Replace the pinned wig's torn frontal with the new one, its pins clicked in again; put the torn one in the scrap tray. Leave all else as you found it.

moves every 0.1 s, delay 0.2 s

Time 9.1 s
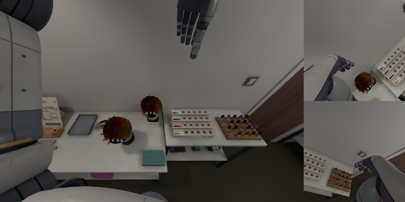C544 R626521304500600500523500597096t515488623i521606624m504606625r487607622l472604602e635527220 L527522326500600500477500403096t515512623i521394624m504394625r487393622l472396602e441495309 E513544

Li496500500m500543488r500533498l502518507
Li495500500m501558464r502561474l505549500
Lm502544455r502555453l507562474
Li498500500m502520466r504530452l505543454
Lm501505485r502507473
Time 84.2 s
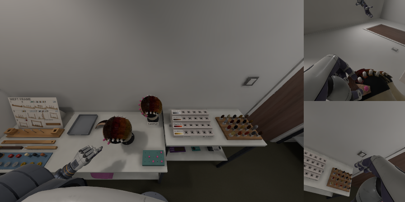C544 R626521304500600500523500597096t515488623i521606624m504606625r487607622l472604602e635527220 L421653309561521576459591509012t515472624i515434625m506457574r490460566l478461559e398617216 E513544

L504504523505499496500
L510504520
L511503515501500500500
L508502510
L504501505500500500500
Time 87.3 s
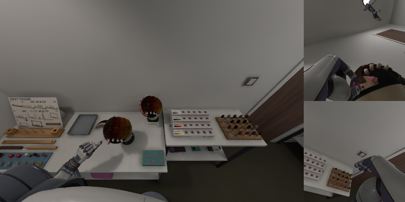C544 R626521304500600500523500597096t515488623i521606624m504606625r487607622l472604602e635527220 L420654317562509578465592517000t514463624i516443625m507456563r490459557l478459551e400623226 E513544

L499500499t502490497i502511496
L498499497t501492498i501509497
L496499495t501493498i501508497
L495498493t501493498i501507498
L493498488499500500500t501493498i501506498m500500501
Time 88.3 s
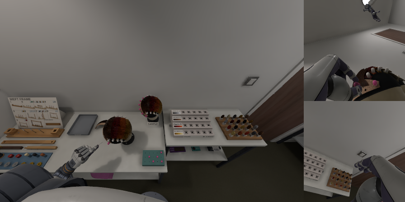C544 R626521304500600500523500597096t515488623i521606624m504606625r487607622l472604602e635527220 L418654308562516577461591512001t516464624i516442625m507455564r490457557l478458551e397616216 E513544

L539510478484500512500t501495499r500500501e505478464
L544511484483500512500t501494498i501507498e504480470
L547512489483501513500t501493498i501508498r500499500
L549513493483500513500t501491497i501509497m500500499r500499499l500499499
L550513498484500513500t501490497i501510496m500500498r500499498
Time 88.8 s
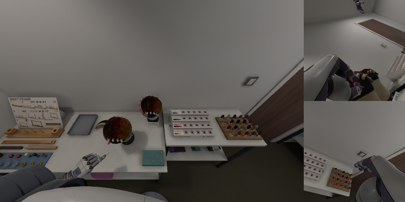C544 R626521304500600500523500597096t515488623i521606624m504606625r487607622l472604602e635527220 L434659297555547569444582489001t516464624i516442625m507455565r490458558l479459552e398606200 E513544

L551513503484500512500t502489497i502511496
L553514508483501512500t501488496i502512496
L554514512483501513500i502511496
L549513514485500512500
L542511515487500510500
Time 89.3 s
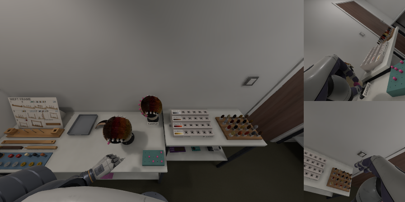C544 R626521304500600500523500597096t515488623i521606624m504606625r487607622l472604602e635527220 L459667297543575551428562469000t516464624i516443625m507455563r490457556l478458551e390604206 E513544

L536510515489500508500
L532510515490500507500e477501595
L529510516490500508500e492503589
L528511517490500508500e505507576
L528512517489500508500e515511562
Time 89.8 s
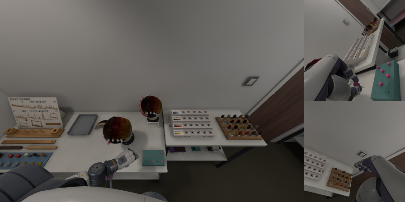C544 R626521304500600500523500597096t515488623i521606624m504606625r487607622l472604602e635527220 L478672303530589535420544458000t515464624i516443625m507455563r490457556l478458551e377605247 E513544

L533515521488500509500e526518557
L539517526486501511500e537521560
L539519528486501511500e542518558
L534520527487501510500
L525521522489500508500
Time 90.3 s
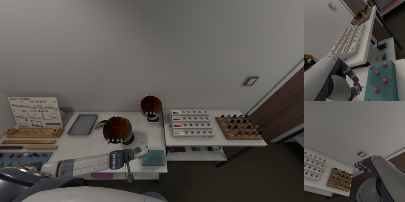C544 R626521304500600500523500597096t515488623i521606624m504606625r487607622l472604602e635527220 L493680313515597517415521452000t515464624i516443625m507455563r490457556l478458551e391613276 E513544

L517522515492500506500
L509520508495500503500
L503518503t502491497i501510496
L500511501t502495498i501506498
Lt501496499i500505499m500500501
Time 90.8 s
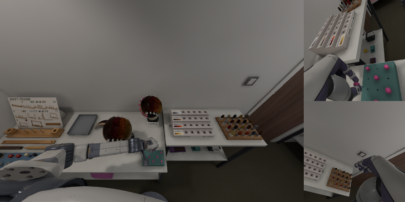C544 R626521304500600500523500597096t515488623i521606624m504606625r487607622l472604602e635527220 L502691320504600502413505450000t515464624i516443625m507455563r490457556l478458551e403617287 E513544

L500501500i501504499m500500502r500501501l501501501
Lr500501502
Ll500501502
L500500500
L500502500
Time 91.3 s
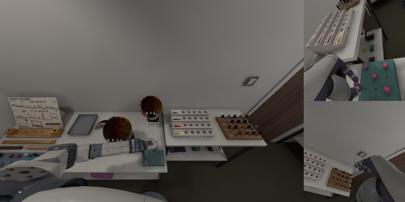C544 R626521304500600500523500597096t515488623i521606624m504606625r487607622l472604602e635527220 L502693320505600502413505450001t516465624i516442625m507455565r490458558l479459552e403617287 E513544

L500503500499500499500
L500504500
L500504500
hold
L500502500m500501501l501500500
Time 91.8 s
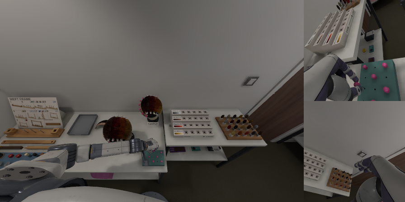C544 R626521304500600500523500597096t515488623i521606624m504606625r487607622l472604602e635527220 L502694320506600502413506450001t516465624i516442625m507455565r490458558l478459553e404618287 E513544

L500502500
L500503500
Lt500494498i500506498
L500500500t500493498i500507498
Li501507498m500499499r500500499l500499499
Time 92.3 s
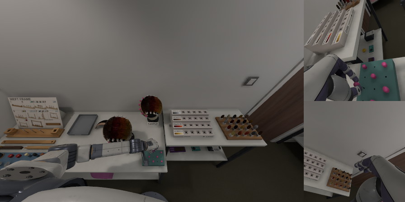C544 R626521304500600500523500597096t515488623i521606624m504606625r487607622l472604602e635527220 L502695320506600502413506450000t516465624i516443625m507456566r490458558l479459553e404618287 E513544

hold
Lt501493498m500499498r500499499
hold
hold
Lt501495499i501505499
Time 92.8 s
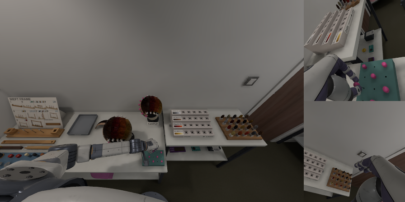C544 R626521304500600500523500597096t515488623i521606624m504606625r487607622l472604602e635527220 L502695320505600502413506450001t516464624i516443625m507455564r490457557l478458552e404618287 E513544

L499502500m500501501r500501501
L499504500i500505498m500501502l500501501
L499506500
L500506500
L500506500500500501500
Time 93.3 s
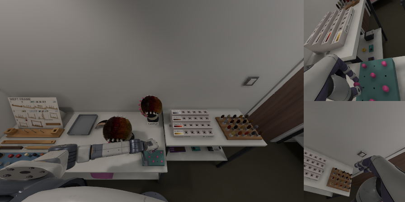C544 R626521304500600500523500597096t515488623i521606624m504606625r487607622l472604602e635527220 L502696320505600502413506450000t516465624i516443625m507456565r490458558l478459553e404618287 E513544

L500506500
L500505500
L500505500
L500505500
L500506500
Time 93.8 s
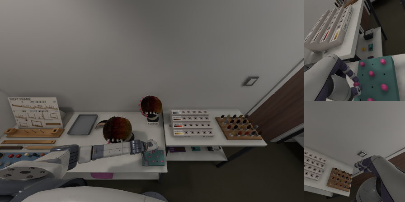C544 R626521304500600500523500597096t515488623i521606624m504606625r487607622l472604602e635527220 L502699320505600502413505450000t516465624i516443625m507456566r490458558l478459553e405619286 E513544

L500505500
L500504500
hold
hold
hold
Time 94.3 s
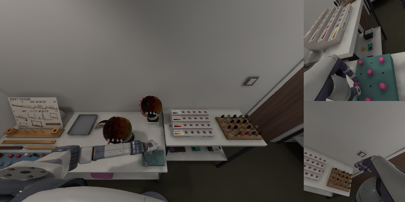C544 R626521304500600500523500597096t515488623i521606624m504606625r487607622l472604602e635527220 L502701320505600502413505450000t516465624i516443625m507456566r490458558l478459553e406620286 E513544

Lt500497499i501503499
Lt500499500i500501500
L500501500t500502500i500498500
Lt500504500i499496500
Lt500507500i499494500m500500501r500500501l500500501
Li499494500m500501505r500502503l500501503
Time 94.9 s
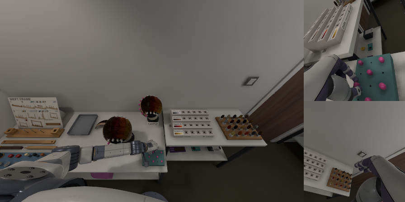C544 R626521304500600500523500597096t515488623i521606624m504606625r487607622l472604602e635527220 L502701320505600502413505450004t516467624i516441625m507456566r490458558l478459553e406620286 E513544

Lr500503504l501501504
Lm499500505l501501504
Lt499500500m499499503r500500502l501501503
Lm499500502r500500502l500500502
L500498500m500500502
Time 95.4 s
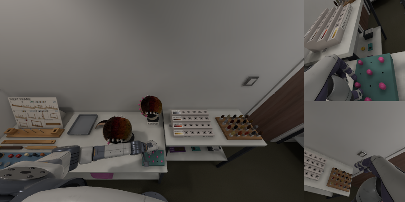C544 R626521304500600500523500597096t515488623i521606624m504606625r487607622l472604602e635527220 L502701320505600502413505450012t516472625i515434625m506457572r490461563l479461558e406620286 E513544

L500495500m500500502r500500502l500500501
L499489500
L499480500501500500500r500499501
L497471497504501500500r500499501
L494464493510503500500
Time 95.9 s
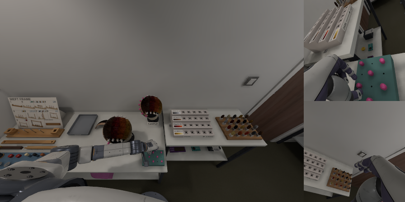C544 R626521304500600500523500597096t515488623i521606624m504606625r487607622l472604602e635527220 L501697320505600502413505450012t515472625i515434625m506457574r490461565l479461559e405619286 E513544

L488461488515505501500
L483459485518506501500
L478461483520507501500
L475464482520507501500
L473469483520507501500
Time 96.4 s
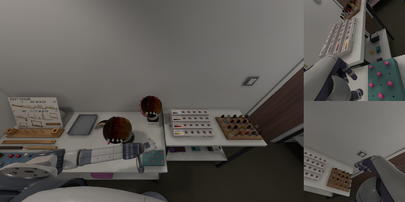C544 R626521304500600500523500597096t515488623i521606624m504606625r487607622l472604602e635527220 L495678316505597526410515460012t515472625i515434625m506457574r490460566l479461559e392614278 E513544

L470471484520507501500e467475473
L468475484521507501500e468472472
L467478484521507501500e469470470
L466481485520507501500e472469468
L464483486520507501500e474466470
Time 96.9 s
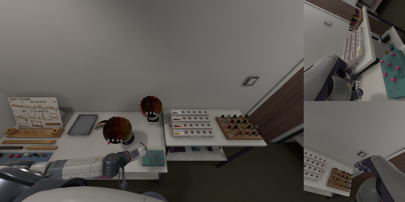C544 R626521304500600500523500597096t515488623i521606624m504606625r487607622l472604602e635527220 L481664309508583556406525477012t515472625i515434625m506457574r490460566l479461559e377602264 E513544

L463487488520507502500
L462490489520507502500
L461493490520507502500
L461495492520507501500
L460497494520508501500
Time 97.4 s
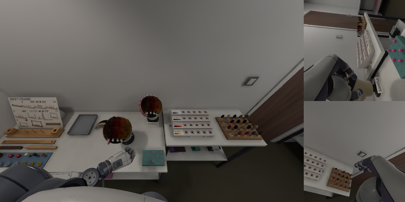C544 R626521304500600500523500597096t515488623i521606624m504606625r487607622l472604602e635527220 L463656304514560578404527497012t515472625i515434625m506457574r490460566l479461559e366585255 E513544

L459499495520508501500
L459501496520507501500
L460503499520507501500
L461505502520507501500
L463507506520507501500
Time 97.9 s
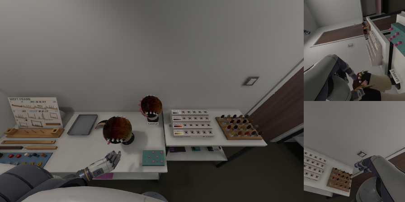C544 R626521304500600500523500597096t515488623i521606624m504606625r487607622l472604602e635527220 L444654302525532591404523518012t515472625i515434625m506457574r490460566l479461559e363574259 E513544

L467508509519506501500
L475508513516505501500
L483507517513504501500
L493505522508502500500
L500503523505501500500
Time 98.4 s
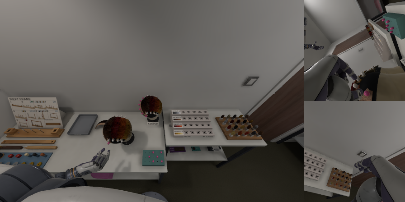C544 R626521304500600500523500597096t515488623i521606624m504606625r487607622l472604602e635527220 L430657307534505594407515533012t515472625i515434625m506457574r490460566l479461559e364579258 E513544

L504502520
L504501515
L503500508
hold
hold
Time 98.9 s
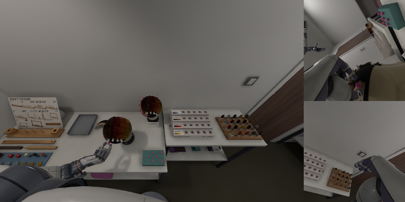C544 R626521304500600500523500597096t515488623i521606624m504606625r487607622l472604602e635527220 L431657316535501594407513535012t515472625i515434625m506457574r490460566l479461559e366583258 E513544

L500500500
Lt500497500i500502500
L500500501t500494500i500505500
L499500502
L499501502t500495500i500505500
L500501502499501500500t500495500i501505500
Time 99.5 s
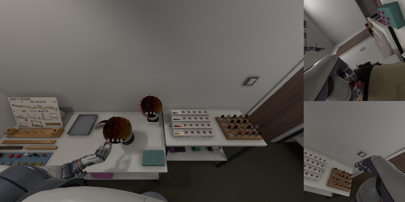C544 R626521304500600500523500597096t515488623i521606624m504606625r487607622l472604602e635527220 L431657316535501594407513535005t515468625i515438625m506456574r490460566l479461559e366583259 E513544

Lt500495500i501505500
L500500500500500500500t500500499
Lt501491497i501509497m500500499
Lt502479492i503520492m500500497r500500497l500500498
Lt504469486i505528485l501500497
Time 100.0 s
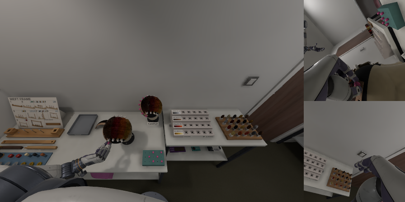C544 R626521304500600500523500597096t515488623i521606624m504606625r487607622l472604602e635527220 L431658316535501593407513535001t515465624i516442626m506456574r490460566l479461559e366583259 E513544

L499500499i506528485m500500497r500500497
L499499497t505469486i506529485m500500497r500500497l501499497
L499499495m500500497
L498500493m500500497r500500497l500500498
L497500491m500500497r500500497l500500498
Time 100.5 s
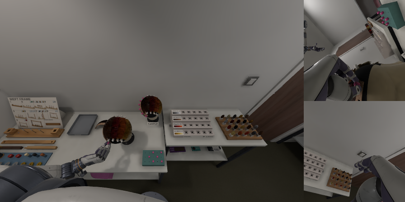C544 R626521304500600500523500597096t515488623i521606624m504606625r487607622l472604602e635527220 L431657316535502594407513535000t514464624i516443625m506456569r491460561l479460555e366583258 E513544

L497500489
L497500489m500500497r499499498l500499498
L497500490
L498500492m500500497r499499498l500499498
L499500496
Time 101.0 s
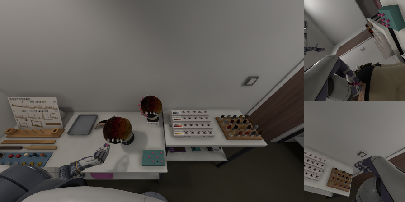C544 R626521304500600500523500597096t515488623i521606624m504606625r487607622l472604602e635527220 L430658313535501594407513535000t514463624i516443625m506456565r490459558l479460552e365582258 E513544

L499500498
Lm500499499r500498499l500499499
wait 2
L499500498t505472487i505526487
L499500495t505476490i504522490
L498500492t505479492i504519492
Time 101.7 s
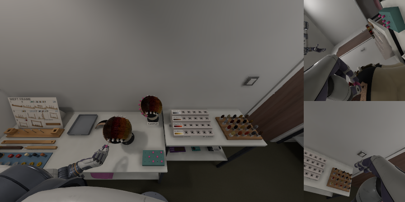C544 R626521304500600500523500597096t515488623i521606624m504606625r487607622l472604602e635527220 L429658311535501594407513535000t514463624i516443625m506455563r490457556l478458551e365581258 E513544

L497499489t505481493i503517493
L497499485498499500500t504483494
L498500481495498500500t506489496i494514494
L503501481490497500500t508494498i497508497
L509502483486496499500t507494498i499506498m500500501l500500501
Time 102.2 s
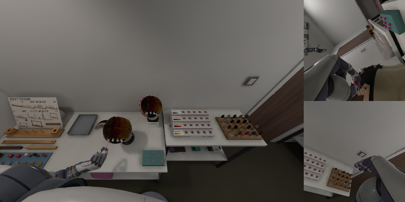C544 R626521304500600500523500597096t515488623i521606624m504606625r487607622l472604602e635527220 L428657306535503594407514534000t512462624i519443626m506455563r490457556l478458551e364579257 E513544

L516503488484494499500t503492498i500505499r500500501
L520504491482493499500t500492498m500501502r500500502l501501502
L524505495481493499500t498493498
L525505497480494499500t498494498i501508497
L527506499480494499500
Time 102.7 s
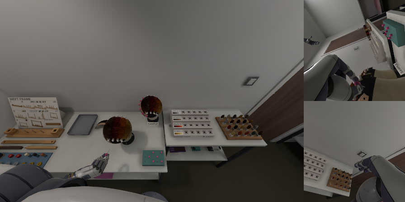C544 R626521304500600500523500597096t515488623i521606624m504606625r487607622l472604602e635527220 L434660300526526593405522521000t518463624i516441626m507456564r490457557l478459552e363576258 E513544

L528506500481494499500m500500501
L529507502481493499500
L529507503481493500500
L530507504481493499500
L530508504481494499500
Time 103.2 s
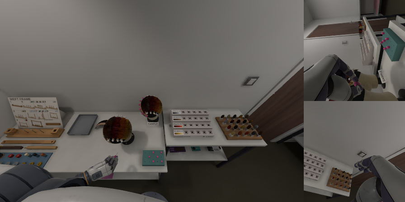C544 R626521304500600500523500597096t515488623i521606624m504606625r487607622l472604602e635527220 L447664299517555582404527502000t517464624i516442625m507456565r490457558l479459553e364579257 E513544

L530509505480493499500
L530509506480493499500
L530509506480493499500
L530510506481494499500
L530512506480494499500
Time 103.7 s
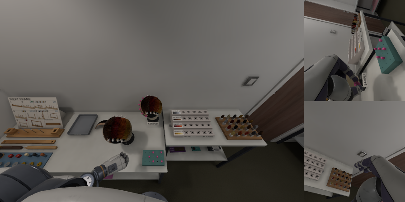C544 R626521304500600500523500597096t515488623i521606624m504606625r487607622l472604602e635527220 L461669301509578562405525482000t517464624i516442625m507456565r490457558l479459553e368590254 E513544

L529514507480493499500t498493498
L528515507480493499500
L527516506480493499500
L526517506481494499500
L524518506481494499500
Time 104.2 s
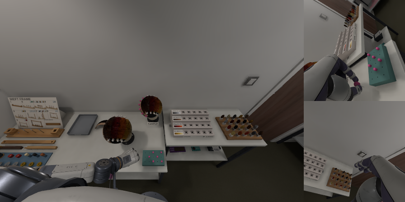C544 R626521304500600500523500597096t515488623i521606624m504606625r487607622l472604602e635527220 L475676303505594535408518465000t515464624i516442625m507456565r490457558l479459553e377602266 E513544

L520519506483494499500
L516519505485495500500t502492498i501508498m500499499
L512521503488496500500
L507521502492497500500
L503520501495498499500
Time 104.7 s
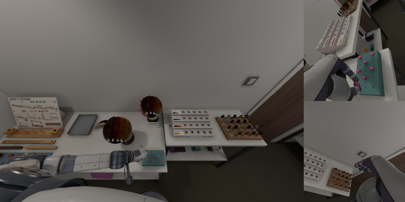C544 R626521304500600500523500597096t515488623i521606624m504606625r487607622l472604602e635527220 L485685305504600508412507453000t514464624i516442626m507455565r490457558l479459553e387610276 E513544

L501516501
L500510500
hold
hold
hold
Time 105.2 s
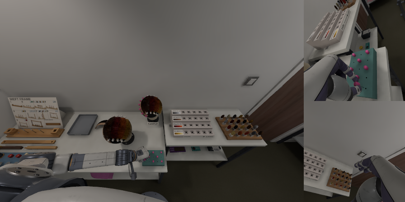C544 R626521304500600500523500597096t515488623i521606624m504606625r487607622l472604602e635527220 L487693305505600502413505450001t515464624i516442626m507455564r490457558l479459553e390612276 E513544

L500501500
L499502500
L499503500
L499503500
L500503500500500499500
L500503500
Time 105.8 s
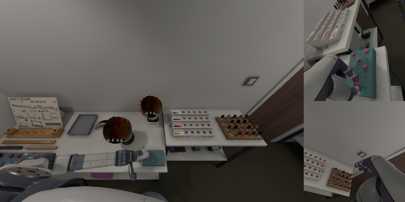C544 R626521304500600500523500597096t515488623i521606624m504606625r487607622l472604602e635527220 L487694305505600502413505450001t515464624i516442626m507455564r490457558l479459553e390612276 E513544

hold
L500502500
L500502500
L500502500
L500503500
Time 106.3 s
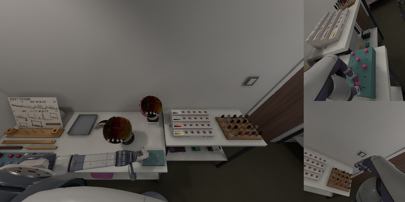C544 R626521304500600500523500597096t515488623i521606624m504606625r487607622l472604602e635527220 L487695305506600502413506450001t515464624i516442626m507455564r490457558l479459553e390613276 E513544

L500504500
L500506500
L500506500
L500506500
L500505500
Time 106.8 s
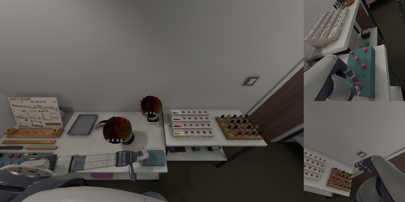C544 R626521304500600500523500597096t515488623i521606624m504606625r487607622l472604602e635527220 L487697305506600502413506450001t515464624i516442626m507455564r490457558l479459553e391614275 E513544

L500505500
L500505500
L500506500
L500506500
L500505500
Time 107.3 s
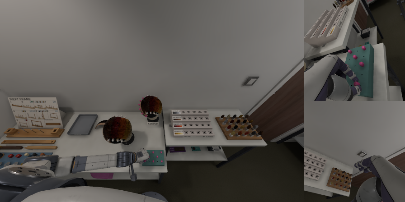C544 R626521304500600500523500597096t515488623i521606624m504606625r487607622l472604602e635527220 L487699305506600502413506450001t515464624i516442626m507455564r490457558l479459553e391615275 E513544

hold
hold
hold
Lt501496499i500504499
Lt501500500i500501500
Lt500502500i500498500
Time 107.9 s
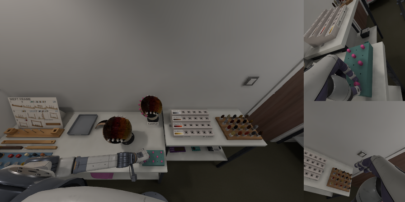C544 R626521304500600500523500597096t515488623i521606624m504606625r487607622l472604602e635527220 L487701305506600502413506450001t515464625i516442626m507455564r490457558l479459553e392615274 E513544

Lt500504500i500496500
Lt500508499i499492499m500500502r500500502l500500502
Lt500506500i499494500m500501505
Li499497500m500500504r500503504l501503503
Lm500501506r500502504l501502503
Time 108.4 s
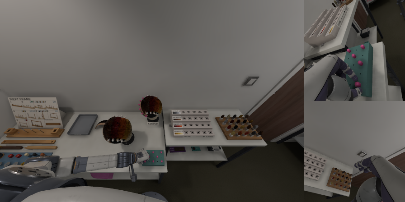C544 R626521304500600500523500597096t515488623i521606624m504606625r487607622l472604602e635527220 L487701305506600502413506450012t515471624i515435626m507455567r490458559l478459554e392615274 E513544

Lm500501505r500500503l501501503
Lr500499503l500500502
L500498500m499500502r500500502l500500502
L500495500
L500488501r500501501l500500501
